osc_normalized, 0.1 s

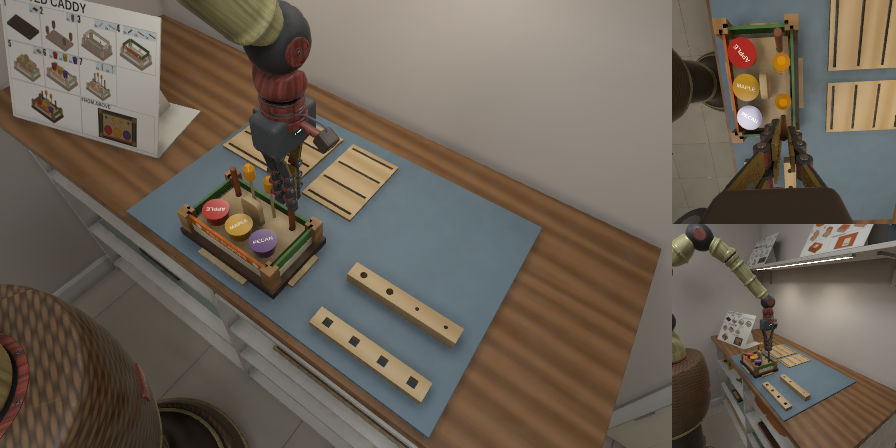R 536 121 156, 0 0 -100, 91 41 0, 9. Base. Camera 358 -326 695, 32 52 -79, 87 -49 3

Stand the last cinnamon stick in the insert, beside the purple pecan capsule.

[-0.002, 0.000, -0.014, 0.000, 0.000, 0.000, 1.00, 0.000, 0.000, 0.000]
